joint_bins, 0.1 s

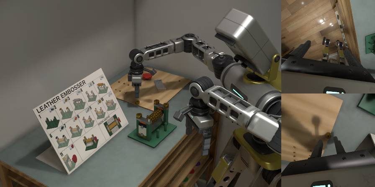R joints 73 89 -77 96 89 -85 -153, 361 -507 72, 0 0 -100, 35 94 0, 37. L joints 123 45 -97 111 -62 97 -113, 369 165 263, 0 0 -100, 0 -100 0, 110. Torso joints 414. Base. Camera 862 1045 1045, -27 -81 -51, -95 32 -1

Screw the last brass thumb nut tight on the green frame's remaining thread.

126 128 126 128 128 132 128 86 128 128 128 128 128 128 128 255 128 128 128 128
